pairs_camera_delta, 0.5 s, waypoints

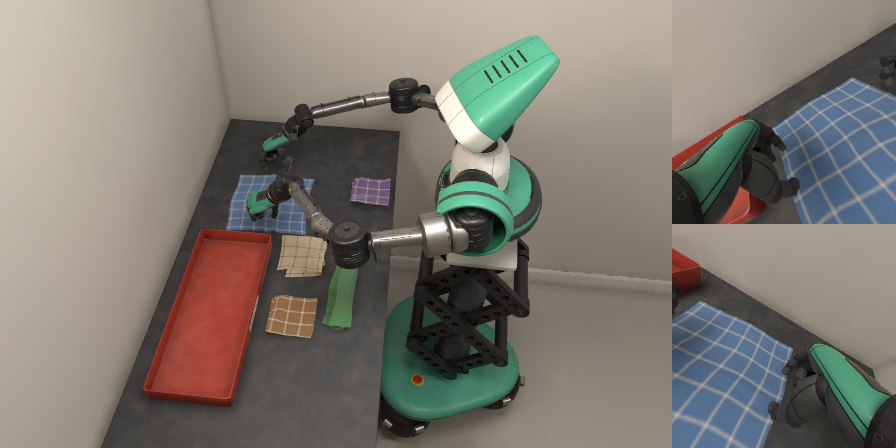R -207 -187 1974, 0 80 61, -99 -8 9, 28, tips 15 17 124, 15 77 125, 6 43 74, -10 40 66, -21 39 60. L -225 -30 1828, 4 55 84, 99 7 -10, 28, tips 15 -17 124, 15 -77 125, 6 -44 74, -10 -40 66, -22 -39 60. Base. Camera 2229, 0 -68 -74

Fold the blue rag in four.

R: position x=-1 y=+24 z=+30 grip=-1 thumb thumb_x=+0 thumb_y=+1 thumb_z=+0 index index_x=+0 index_y=-1 index_z=+0 middle middle_x=+0 middle_y=+0 middle_z=+1 ring ring_x=+0 ring_y=+0 ring_z=+0 little little_x=+0 little_y=+0 little_z=+0 | L: position x=-3 y=+29 z=+27 grip=-1 thumb thumb_x=+0 thumb_y=+0 thumb_z=+0 index index_x=+0 index_y=+1 index_z=+0 middle middle_x=+0 middle_y=+0 middle_z=+0 ring ring_x=+0 ring_y=-1 ring_z=+0 little little_x=+1 little_y=+0 little_z=+0 | base forward=+0 left=+0 turn_left=+0.0
